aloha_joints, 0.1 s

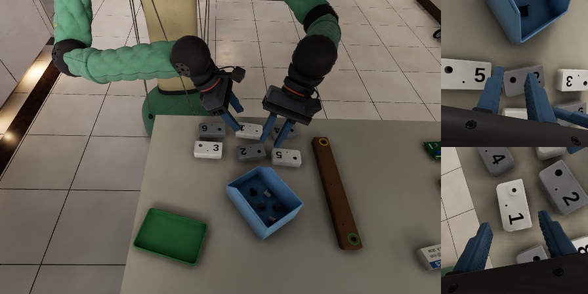R joints 49 10 -50 91 -125 80 -16, 816 182 59, 16 55 -82, 96 -28 0, 58. L joints 48 37 -38 91 -118 82 16, 917 246 79, 33 -35 -88, -34 -91 24, 27. Torso joints 693. Camera 1284 53 569, -59 11 -80, 13 99 4
[0.838, 0.639, -0.660, 1.593, -2.058, 1.439, 0.284, 0.25, 0.852, 0.175, -0.872, 1.594, -2.180, 1.399, -0.285, 0.53, 0.693]

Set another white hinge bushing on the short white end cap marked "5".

[0.944, 0.553, -0.694, 1.433, -2.111, 1.555, 0.496, 0.25, 0.852, 0.175, -0.872, 1.595, -2.180, 1.399, -0.285, 0.53, 0.693]
